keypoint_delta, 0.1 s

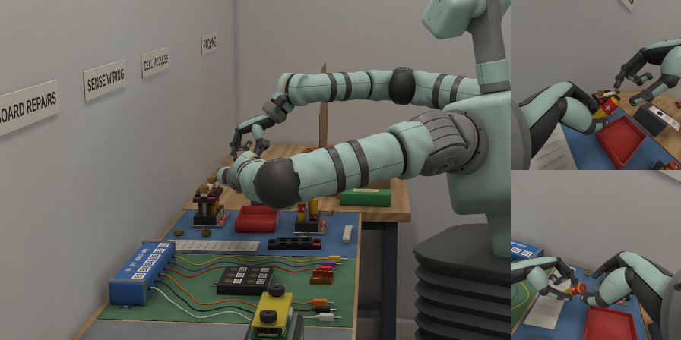R -34 390 1976, -16 91 -39, -92 0 39, 19, tips 13 18 104, 13 61 105, 5 37 62. L -44 442 1946, 35 42 84, 92 1 -38, 6, tips 13 -26 104, 13 -51 105, 5 -38 53. Base. Camera 588, 0 21 98, 100 2 0

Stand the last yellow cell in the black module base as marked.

R500500500496500502504500498t500500500i500500500m500500500 L500501501495500502506500498t501489496i501510496m500500500 B500500500
